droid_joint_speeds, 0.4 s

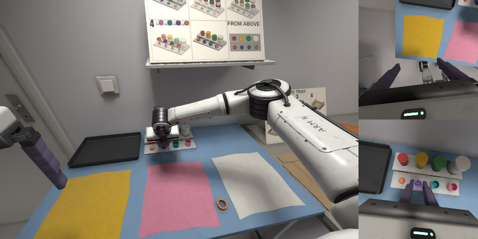R joints 99 27 -114 88 -112 65 85, 625 -170 42, 48 -13 -87, -27 -96 0, 31. L joints 123 45 -98 107 -63 98 -117, 398 189 240, 0 0 -100, 0 -100 0, 128. Torso joints 299. Base. Head -25 32. Camera 151 -38 490, 77 -36 -53, -42 -91 0

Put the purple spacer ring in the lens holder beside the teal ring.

[-0.05, -0.03, 0.00, -0.12, 0.01, -0.05, -0.07, 0.84, 0.00, 0.00, 0.00, 0.00, 0.00, 0.00, 0.00, 0.00, 0.000, 0.000, 0.000, 0.000, 0.00, 0.00]
